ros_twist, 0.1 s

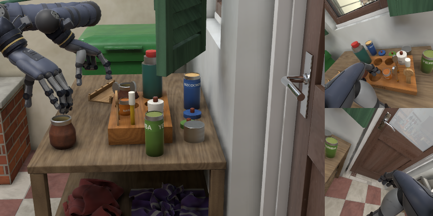R 500 -200 972, 0 0 -100, 100 -1 0, 87, tips 16 -4 125, 21 97 125, 4 98 125, -12 98 121, -28 98 106. L 439 186 917, 23 -17 -96, -61 -79 0, 87, tips 15 5 125, 24 -97 126, 7 -98 125, -10 -40 66, -22 -39 60. Base. Camera 1026 -1063 1321, -26 90 -35, 96 28 -1

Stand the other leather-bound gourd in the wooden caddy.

right_twist: {linear: {x: 0.000, y: 0.000, z: 0.000}, angular: {x: 0.00, y: 0.00, z: 0.00}}
right_gripper: {position: 0.087}
right_thumb: {thumb_x: 0.000, thumb_y: 0.000, thumb_z: 0.000}
right_index: {index_x: 0.000, index_y: 0.000, index_z: 0.000}
right_middle: {middle_x: 0.000, middle_y: 0.000, middle_z: 0.000}
right_ring: {ring_x: 0.000, ring_y: 0.000, ring_z: 0.000}
right_little: {little_x: 0.000, little_y: 0.000, little_z: 0.000}
left_twist: {linear: {x: -0.132, y: -0.215, z: -0.111}, angular: {x: 0.48, y: 0.47, z: -1.14}}
left_gripper: {position: 0.087}
left_thumb: {thumb_x: 0.000, thumb_y: 0.000, thumb_z: 0.000}
left_index: {index_x: 0.000, index_y: 0.000, index_z: 0.000}
left_middle: {middle_x: 0.000, middle_y: 0.000, middle_z: 0.000}
left_ring: {ring_x: 0.000, ring_y: 0.000, ring_z: 0.000}
left_little: {little_x: 0.000, little_y: 0.000, little_z: 0.000}
cmd_vel: {linear: {x: 0.000, y: 0.000}, angular: {z: 0.00}}
